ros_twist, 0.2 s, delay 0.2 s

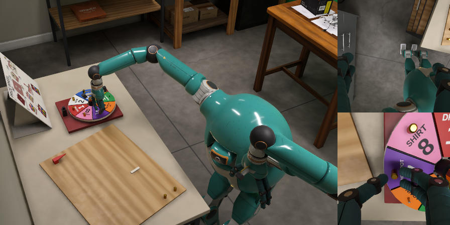R 362 -673 88, 0 -1 -100, -8 -100 1, 18, tips 0 -18 145, 12 17 146, -12 17 146. L 330 291 411, 0 0 -100, 0 -100 0, 126, tips 0 75 145, 12 -74 147, -12 -74 147. Base. Camera 1036 724 1426, -47 -58 -67, -79 61 3

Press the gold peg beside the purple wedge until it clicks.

right_twist: {linear: {x: -0.004, y: -0.027, z: -0.051}, angular: {x: 0.00, y: 0.00, z: 0.00}}
right_gripper: {position: 0.018}
right_thumb: {thumb_x: 0.000, thumb_y: 0.000, thumb_z: 0.000}
right_index: {index_x: 0.000, index_y: 0.000, index_z: 0.000}
right_middle: {middle_x: 0.000, middle_y: 0.000, middle_z: 0.000}
left_twist: {linear: {x: 0.000, y: 0.000, z: 0.000}, angular: {x: 0.00, y: 0.00, z: 0.00}}
left_gripper: {position: 0.126}
left_thumb: {thumb_x: 0.000, thumb_y: 0.000, thumb_z: 0.000}
left_index: {index_x: 0.000, index_y: 0.000, index_z: 0.000}
left_middle: {middle_x: 0.000, middle_y: 0.000, middle_z: 0.000}
cmd_vel: {linear: {x: 0.000, y: 0.000}, angular: {z: 0.00}}
